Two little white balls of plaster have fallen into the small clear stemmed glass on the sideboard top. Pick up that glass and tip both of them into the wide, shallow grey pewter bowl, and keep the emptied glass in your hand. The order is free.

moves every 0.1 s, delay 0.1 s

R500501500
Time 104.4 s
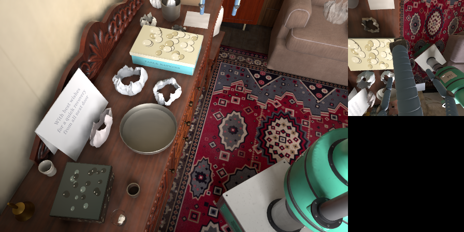C557 R544654480500600500588500547128e616535385

R497502492501499501500
R493504480503497502500
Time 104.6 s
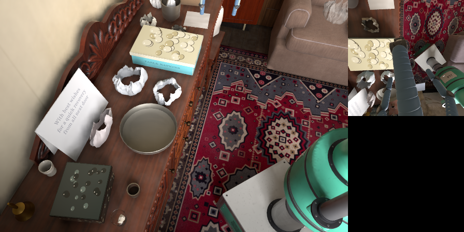C557 R544654480500600500588500548128e616535385

R488506465504495503500
R484508455505494505500
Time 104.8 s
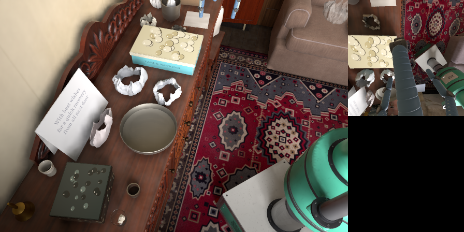C557 R542655475498600503587500550128e616534382

R481511449506493506500
R481510447506492506500
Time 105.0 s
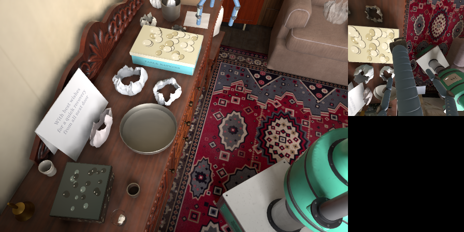C557 R537657462493600508584501555128e620530372

R482510447506492506500
R482510448505492506500
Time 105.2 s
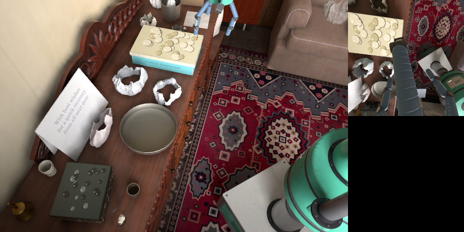C557 R533659452489599512580502560128e623527364

R482511446505491506500
R481511448504491507500
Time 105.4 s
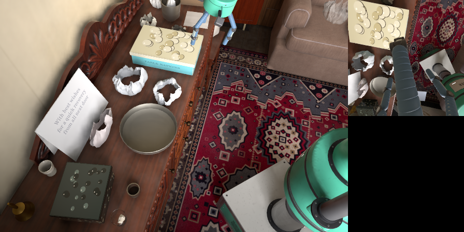C557 R530661441484598515576502565128e626526358

R482512448504491507500
R482510447504491507500
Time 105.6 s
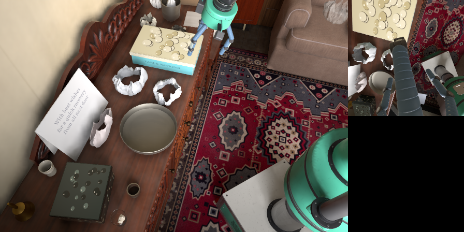C557 R527663433480597517573503568128e627525355

R482511447504490507500
R481512447503490508497
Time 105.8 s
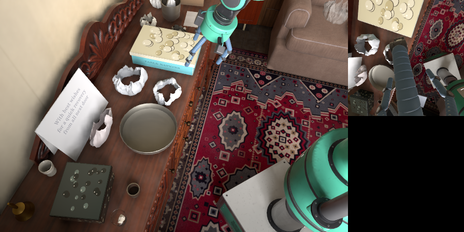C557 R522665419473594519567504574128e631524348

R482512447503490508500
R481512447503489508493
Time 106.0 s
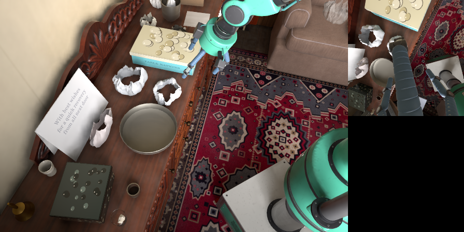C557 R520667411469593520563505577128e632524346

R481512447502489508500
R482512447502489508494
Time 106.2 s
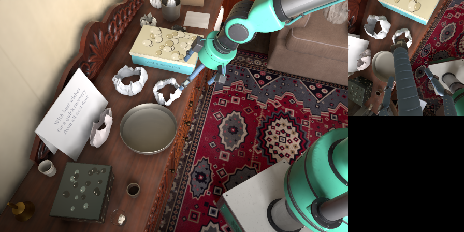C557 R516669400462591520557506582121e634524343

R481512447502490509500
R482513446502489509493
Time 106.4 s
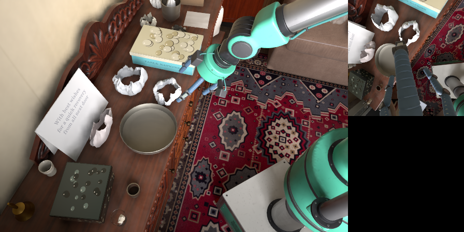C557 R512671389456588519550507586115e635524341

R481513446502489509500
R481513445501489509493
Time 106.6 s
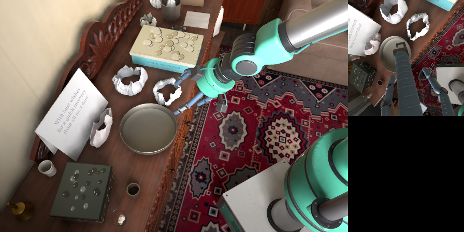C557 R508674376448584516542508591108e635525338

R480513444501489510500
R480514444501489510492
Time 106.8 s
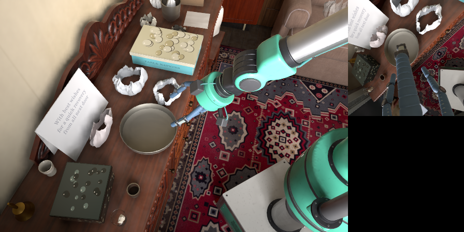C557 R505676368443581514536509593101e635526338

R480513442501490511500
R480513440500490511493
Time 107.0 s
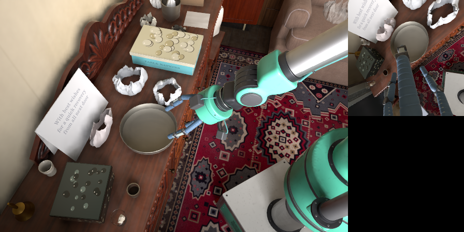C557 R502679358437577510528510595093e633527337

R480514441500489511500
R480515442499489511495
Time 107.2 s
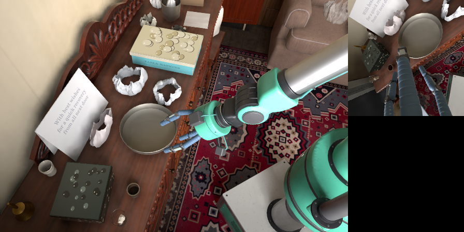C557 R498681346431572507521511597086e630529335

R480515444499490512500
R480515445499490513500
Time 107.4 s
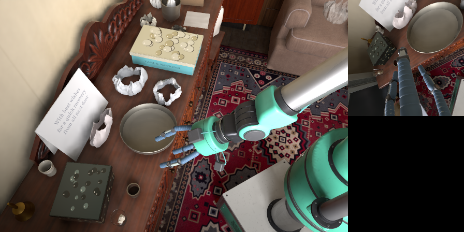C557 R493685332424565501512513598081e622532332

R480515446498490514500
R479516447497490515500
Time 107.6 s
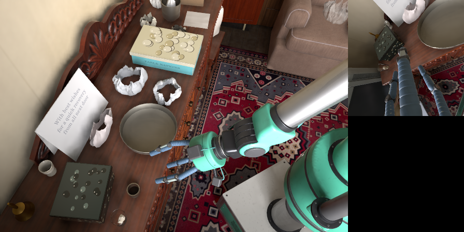C557 R489688321419558496505514599081e615536329

R479517449497490517500
R480518452497491518500
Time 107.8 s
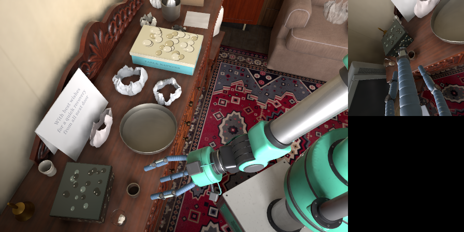C557 R486690313415552491499515599081e612539328

R482517460496492518500
R484514471496494518500
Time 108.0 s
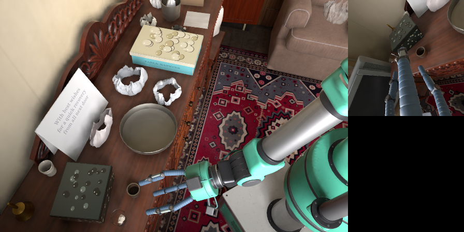C557 R482693303410541485491517598081e603546324

R488512483496496515500
R492509492497498512500
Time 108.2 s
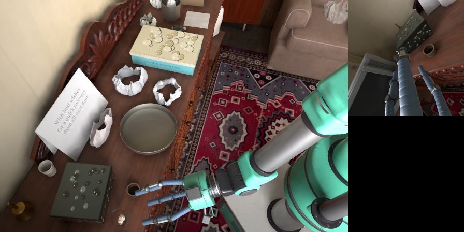C557 R480695298406530481486518597081e595553321

R496505497498499508500
hold
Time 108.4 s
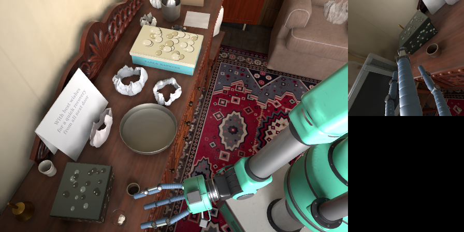C557 R478697296405522480484519597081e588561319

hold
hold
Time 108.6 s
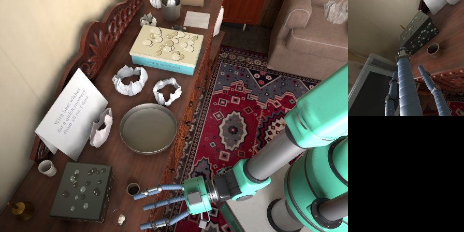C557 R478697296404521479483519597081e588561319

hold
hold
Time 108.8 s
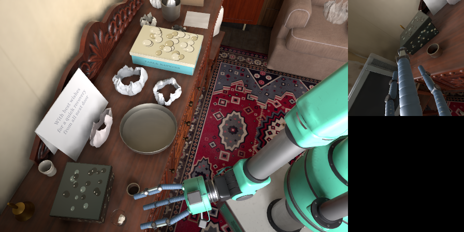C557 R478697296404521479483519597081e587561319

hold
R500502501
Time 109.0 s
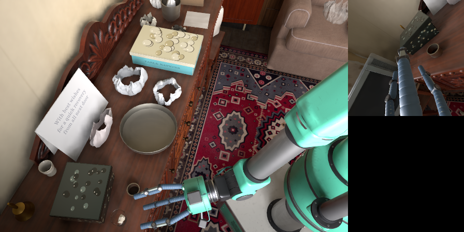C557 R478697296404521479483519597081e587561319

R500502501
hold
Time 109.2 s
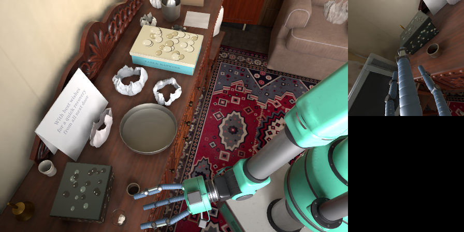C557 R478697296404521479483519597081e587561319

hold
R498501499
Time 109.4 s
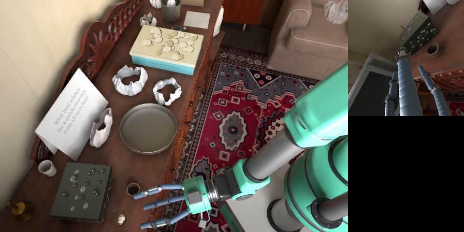C557 R478697296404521479483519597081e587561319

R488503497
R476506494
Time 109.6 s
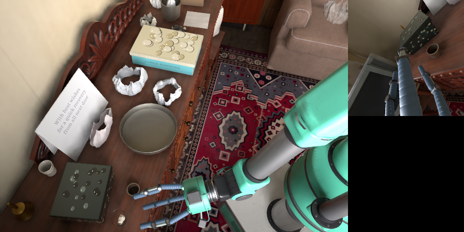C557 R478697296404521479483519597081e587562319

R468508492
R467508491
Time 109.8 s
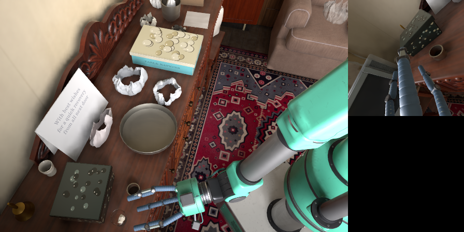C557 R472699295404521479483519597081e585563319

R470507493
R474506494
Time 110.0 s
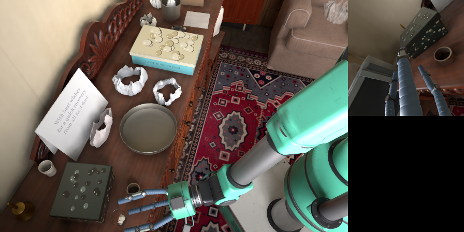C557 R463701293404521479483519597081e579567317

R481504496
R487503497499500500480
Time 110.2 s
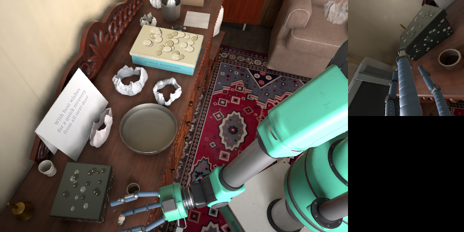C557 R460701292404520479483519597081e578568317

R494504498495501499500
R499503497492502498500
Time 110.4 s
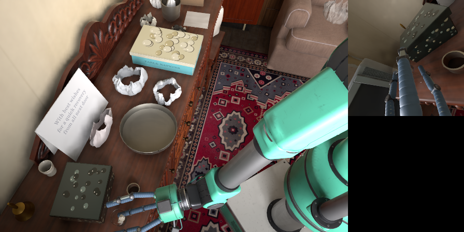C557 R457702291404520479484522596081e576570316

R501502498494501498500
R501502499
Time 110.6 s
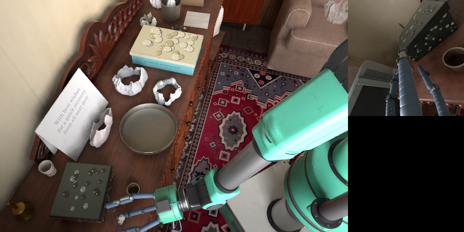C557 R458702290404521479485527595061e576570316

R500501500499500500500
R500501500500500500490
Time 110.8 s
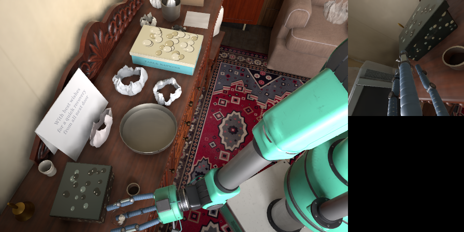C557 R458702291405521479485527595061e576570316

hold
hold
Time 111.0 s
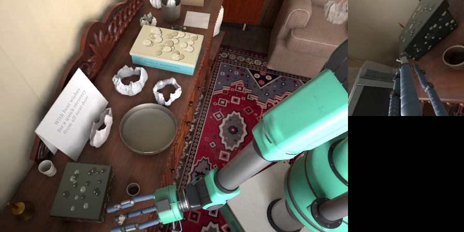C557 R458702291405521479485527595051e576570316

hold
R501501500500500500488
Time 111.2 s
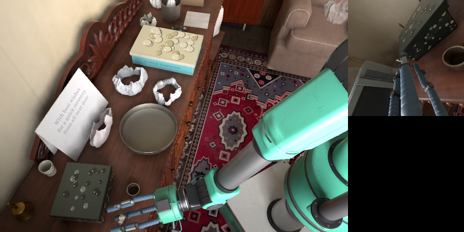C557 R458702291405521479485527595051e576570316

hold
hold
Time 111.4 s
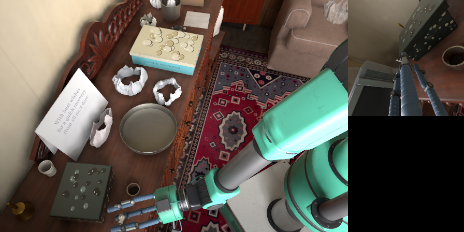C557 R458702291405521479485527595049e576570316

hold
hold
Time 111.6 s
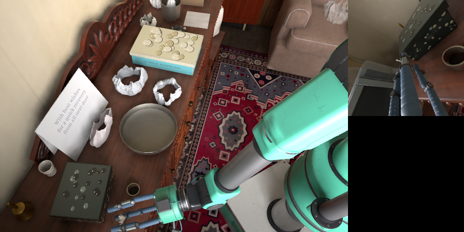C557 R458702291405521479485527595048e576569316

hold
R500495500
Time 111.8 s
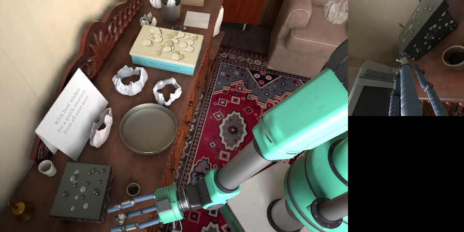C557 R458702291405521479485527595048e576569316

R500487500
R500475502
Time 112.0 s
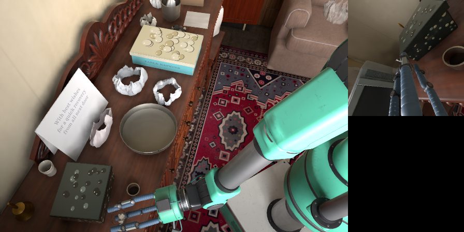C557 R458701291405521479485527595048e576569316

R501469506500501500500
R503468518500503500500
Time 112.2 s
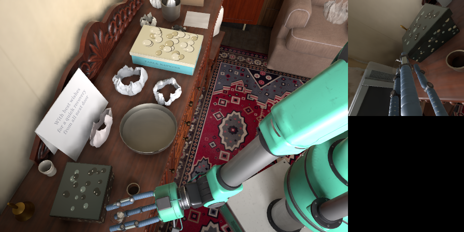C557 R458695291404521479485527595050e579566317

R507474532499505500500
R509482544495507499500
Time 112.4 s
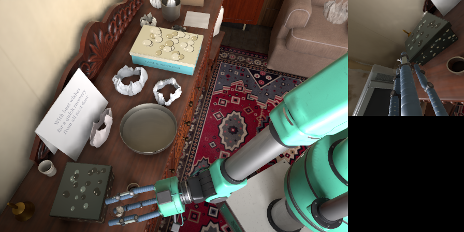C557 R459689295404521481487527595050e584561319

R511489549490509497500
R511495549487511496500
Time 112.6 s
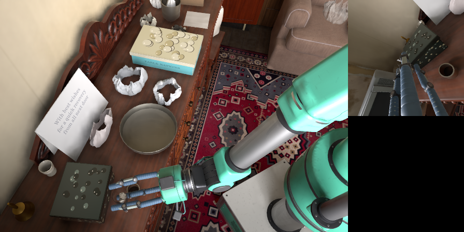C557 R461685307403522486494534594050e589555325

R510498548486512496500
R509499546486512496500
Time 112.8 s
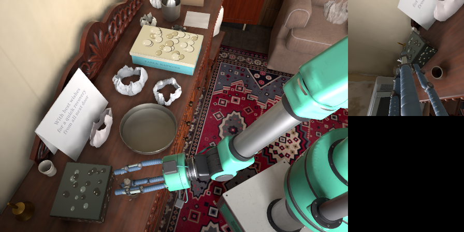C557 R463684315403523490500541591050e591554327

R509500546485512497500
R510502547485512497500
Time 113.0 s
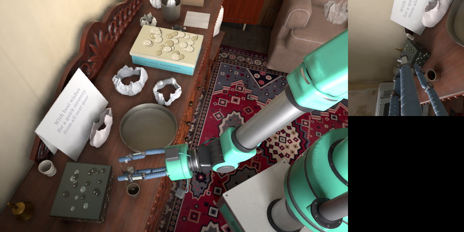C557 R465684327403526496511552585050e594552331

R509503547485512497500
R508504547486512498500
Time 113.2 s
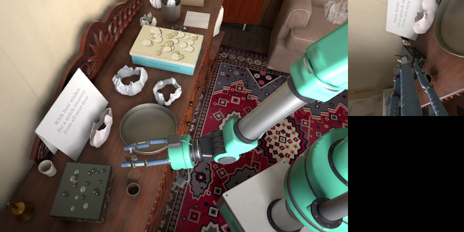C557 R467684334404527500516559579049e595551333

R508506545485512498500
R508508542485512498500
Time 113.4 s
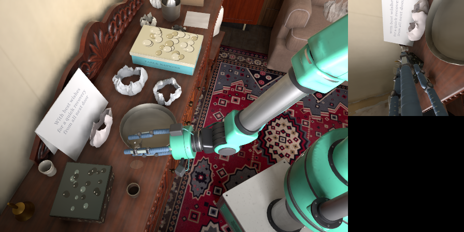C557 R469685346405529505525568569049e596550337

R507509539485512499500
R505511533487511499500
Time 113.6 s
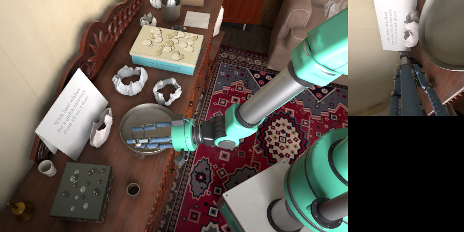C557 R470686352405531509530573561049e596550339

R503512526488509499500
R502511517490507499500
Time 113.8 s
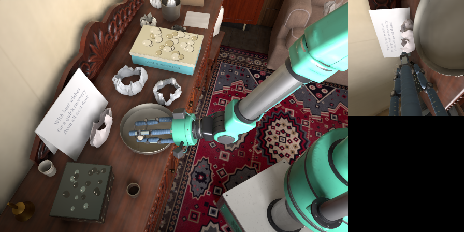C557 R471689360406533513535579550049e596551342

R502509511493505500500
R501506505496503500500
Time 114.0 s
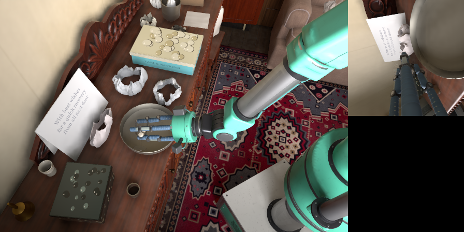C557 R471690362407534514537581545049e595551342

hold
hold
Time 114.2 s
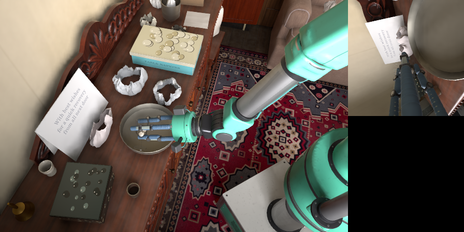C557 R471691362407534515537583542049e594552343

hold
R500502500495502501500
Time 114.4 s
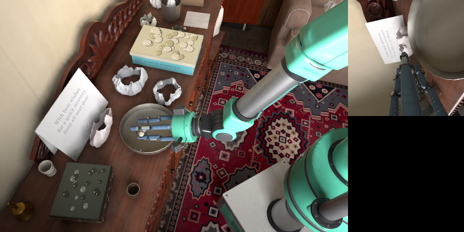C557 R471691362407534515537582542049e594552343

R499503499490504502500
R498504499486505502500
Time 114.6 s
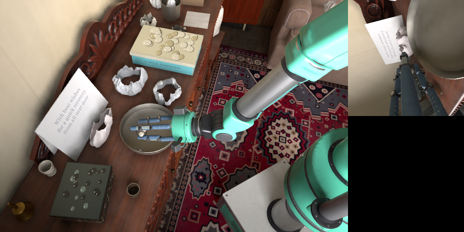C557 R471692362407534515537585538049e594552343

R498504500484506502500
R498505501482507502500
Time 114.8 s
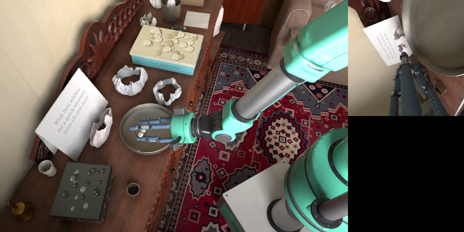C557 R471692362407535515537589528049e594552342

R498507500482507501500
R498508500482507501500
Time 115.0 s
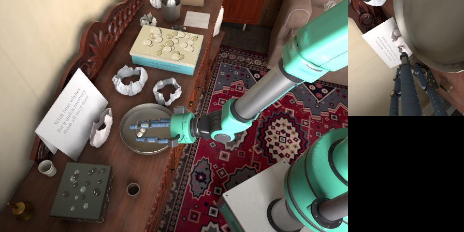C557 R470693362408535515537592514049e593553343

R498507501482507501500
R498507502482507501500
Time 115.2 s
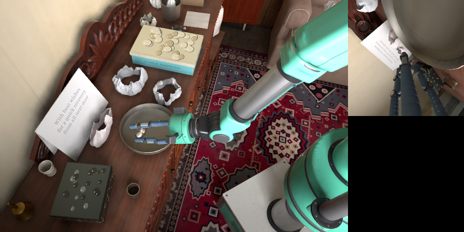C557 R470695362408537515537593497049e592553343

R498507503482507501500
R499508503482508501500
